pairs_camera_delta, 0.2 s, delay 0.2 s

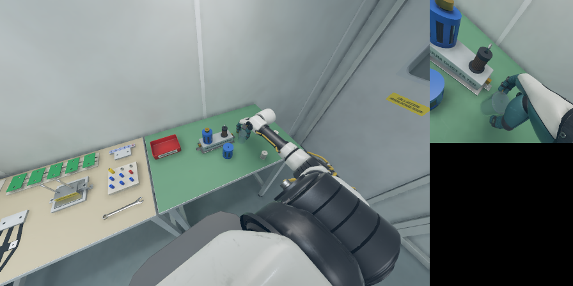R 171 -57 870, 0 64 77, -49 -67 56, 58, tips 15 10 124, 24 83 125, 7 83 125, -10 41 65, -22 39 59. Base. Head -34 50. Camera 701, 0 -64 -77

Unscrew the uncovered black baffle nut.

position x=-1 y=-16 z=-19 rotation rx=-0.1 ry=+4.4 rz=+5.5 grip=+1 thumb thumb_x=+0 thumb_y=+0 thumb_z=+0 index index_x=+0 index_y=+1 index_z=+0 middle middle_x=+0 middle_y=+0 middle_z=+0 ring ring_x=+0 ring_y=-1 ring_z=+1 little little_x=+0 little_y=+0 little_z=+1 | base forward=+0 left=+0 turn_left=+0.0
